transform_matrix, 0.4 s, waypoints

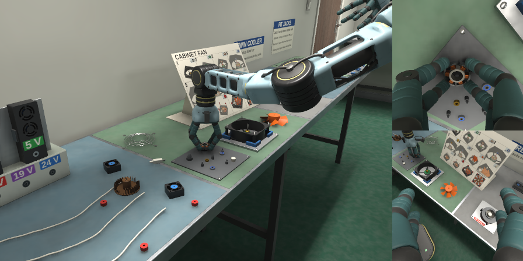R 433 -146 387, 50 63 -60, 82 -56 9, 112, tips 19 -66 131, 19 66 131, -19 66 131, -19 -66 131. L 505 455 26, 0 0 -100, -52 -85 0, 20, tips 19 17 132, 19 -19 132, -19 -19 131, -19 17 131. Base. Camera -218 1015 462, 74 -54 -39, -59 -81 0
right matrix: 0.284 0.820 0.496 0.433 0.535 -0.565 0.628 -0.146 0.796 0.088 -0.600 0.387; gripper: 0.112; thumb: 0.019 -0.066 0.131; index: 0.019 0.066 0.131; middle: -0.019 0.066 0.131; ring: -0.019 -0.066 0.131
left matrix: 0.851 -0.525 0.003 0.505 -0.525 -0.851 -0.001 0.455 0.003 -0.001 -1.000 0.026; gripper: 0.020; thumb: 0.019 0.017 0.132; index: 0.019 -0.019 0.132; middle: -0.019 -0.019 0.131; ring: -0.019 0.017 0.131
base: 0.000 0.000 0.000

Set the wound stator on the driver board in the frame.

right matrix: 0.283 0.820 0.497 0.433 0.536 -0.565 0.627 -0.145 0.795 0.089 -0.600 0.387
left matrix: 0.851 -0.524 0.003 0.505 -0.524 -0.851 0.000 0.455 0.003 -0.001 -1.000 0.033; gripper: 0.001; thumb: 0.019 0.008 0.127; index: 0.019 -0.004 0.126; middle: -0.019 -0.004 0.125; ring: -0.019 0.005 0.126
